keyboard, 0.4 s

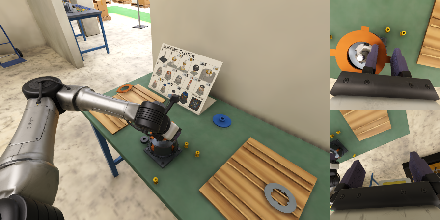R 320 178 109, 0 100 0, 52 0 -86, 94. L 28 456 402, 41 82 40, 71 0 -71, 29. Base. Camera 614, 0 65 76, 100 0 0

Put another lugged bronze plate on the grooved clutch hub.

L> f17 x12
